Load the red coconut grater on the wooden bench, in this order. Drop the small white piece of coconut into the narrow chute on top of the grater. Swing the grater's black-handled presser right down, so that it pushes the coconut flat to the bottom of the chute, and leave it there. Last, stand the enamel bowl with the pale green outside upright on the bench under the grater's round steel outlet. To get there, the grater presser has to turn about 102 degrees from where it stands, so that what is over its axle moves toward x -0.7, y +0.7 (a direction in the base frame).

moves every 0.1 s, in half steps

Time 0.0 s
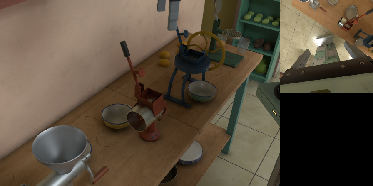C536 R519583442500600500483500599110e604528449

R502498499
R502504506
R501516515501496502500
R501536532501492502500
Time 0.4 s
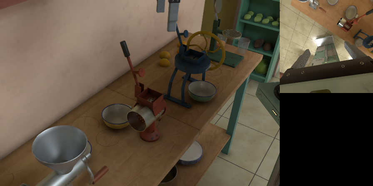C536 R519584443500600500483500598110e605528450

R501556551499488504500
R501572568499486504500
R500580577500482506493
R499586579500482506500
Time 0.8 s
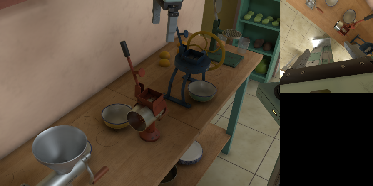C536 R519600457496600499471500596110e605528452

R498588582498482507487
R497588580498482507500
R498588582498482507481
R499586579500482506500
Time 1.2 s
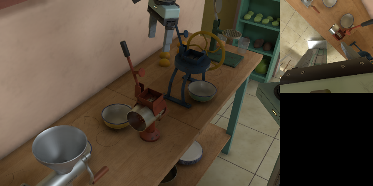C536 R517618473492600497460500591091e601529456

R499586579500482506492
R498586577499482504500
R499588579498482505493
R497590578498482505500
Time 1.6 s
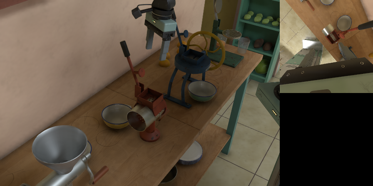C536 R516636489490599495449499586076e592533463

R496588576498482507492
R496590576498482505500
R494590577498482505493
R491588574499484504500
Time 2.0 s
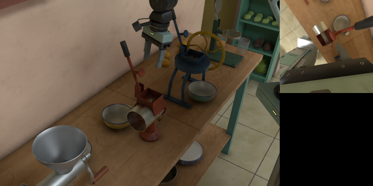C536 R515654504487599491438499579061e582541476

R488592572499482504496
R485592569499482503500
R480592569499482503500
R475594567501484502500
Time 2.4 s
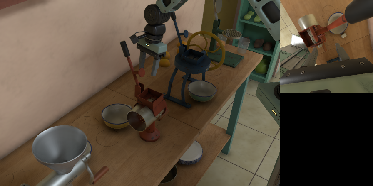C536 R511673519487599489429499571057e573554491

R473594565501484502500
R469594560500482500500
R466594559502482499500
R463596556502482499500
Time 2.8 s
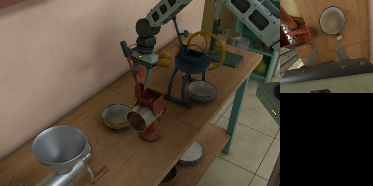C536 R504692531489599487421499561057e564573504

R460596555502484499500
R460596553502484499500
R459596551504484499500
R463594543504486499500
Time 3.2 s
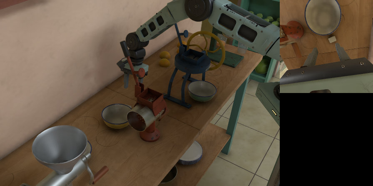C536 R495712542492599487415500552057e557598511

R465592538502488499500
R474578527502490499500
R485554512
R494526500
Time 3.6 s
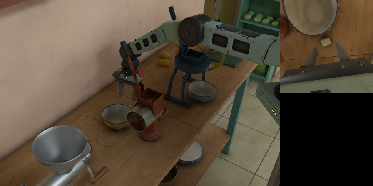C536 R491726546494599487412501547057e553621511

R499510498
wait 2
R502496499
hold
R501500497500498500500
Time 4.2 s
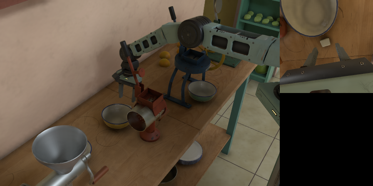C536 R490727546493599488412500547057e553623511

R502510495500492500500
R503522490500486500496
R502538489500486500500
R500548487501486502500
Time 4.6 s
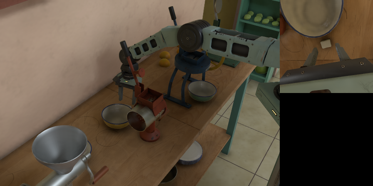C536 R490731545495599487409500541057e553628511

R501546491
R501530496
R501514497500500500500
hold
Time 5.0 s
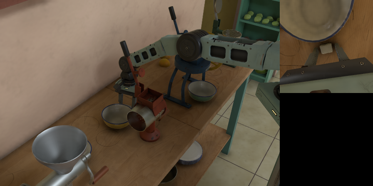C536 R490739544495599487407500537053e553636509

hold
R502496499500500500478
hold
hold
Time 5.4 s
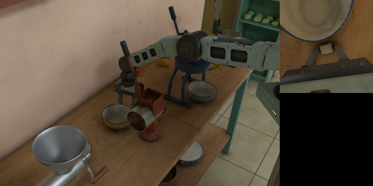C536 R490739544495599487407500537053e553637509

hold
hold
hold
R503496497500500500494
hold
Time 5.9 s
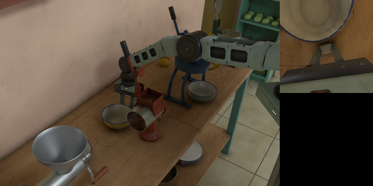C536 R490739544495599487407500537036e553637509

hold
R502498499
hold
hold
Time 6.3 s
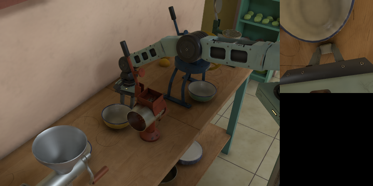C536 R490739544495599487407500537036e553637509

hold
hold
hold
R504494499
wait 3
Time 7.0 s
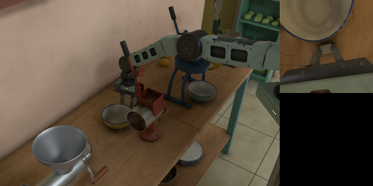C536 R490738544495599487407500537036e553636509

R504482499
R504466499501502502500
R511438496501510502500
R522422490498520501500
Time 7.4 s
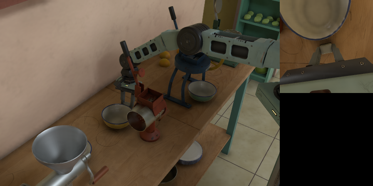C536 R491733544494599487408499540036e553627511

R532416484497530499500
R540422477496538499500
R544430473498540501500
R544430473496542501500
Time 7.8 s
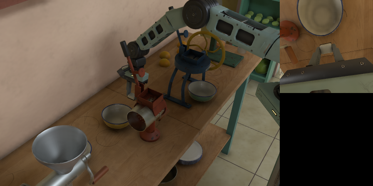C536 R497719541491599487418500557036e556602512

R540436470496542501500
R540436470496542501500
R540438469498540501500
R538436471498540501500
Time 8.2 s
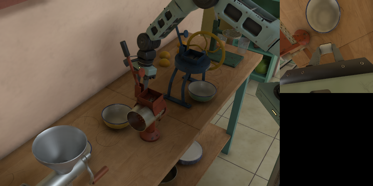C536 R505707536486598489438500578036e561584509

R538438469496540501500
R538438469496540501500
R537442467498540501500e522430460
R534442466499542503500e520432455
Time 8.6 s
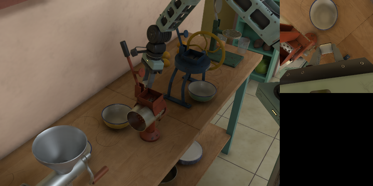C536 R513694529482598492465501594036e567569503

R531446463499542503500
R529448462499542503500
R525454457499540503500
R520460456501540502500
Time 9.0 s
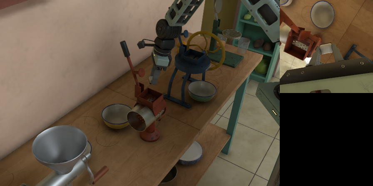C536 R518684522478598497493502600036e571557493

R516468451501540502500
R511474447501542502500
R504480447501542502500
R496486448501540502500
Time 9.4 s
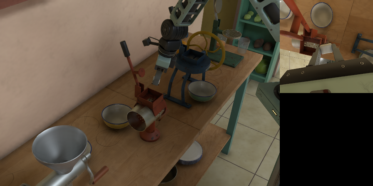C536 R520679513477597504522501598036e571550482

R490492450503538501500
R487496454503536501500
R486500456503534503500
R486502462503530503500
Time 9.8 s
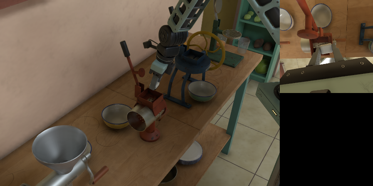C536 R518678504478597511546501589036e567549469

R486502469503524501500
R489500476501518502500
R495498487
R500498494500504500500
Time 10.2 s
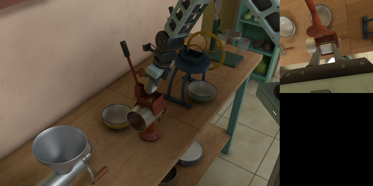C536 R515679499478597515557500582036e564550461

hold
hold
hold
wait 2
R504500499
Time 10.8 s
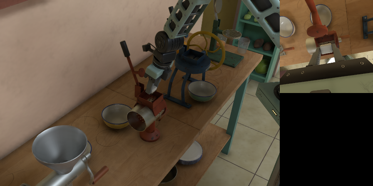C536 R515679499479597515558500582036e564550460

hold
hold
hold
R499506498
R497514499
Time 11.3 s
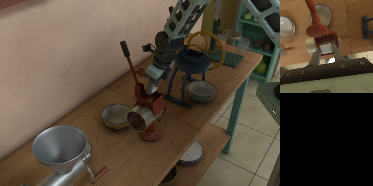C536 R515679499479597515557500582036e563551461

R496522499
R497524499
R497522499
R500520500
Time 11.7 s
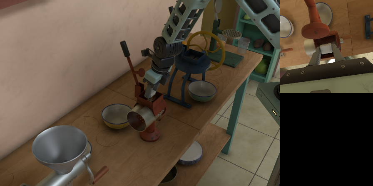C536 R514684499479597515558500582036e560554463

R500518500
R503518501
R502518499
R500516500500500500510
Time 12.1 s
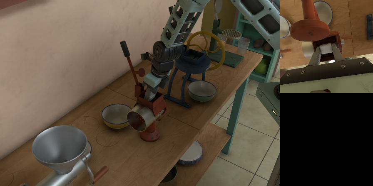C536 R514688499479597515557500582036e558556466

R502508499501502502507
hold
R503498497500500500500
R502498499
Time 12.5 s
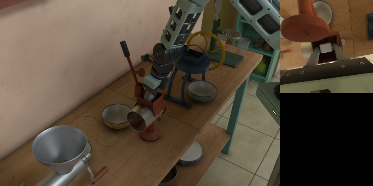C536 R514690499479597515558500581043e558557467

hold
hold
hold
hold
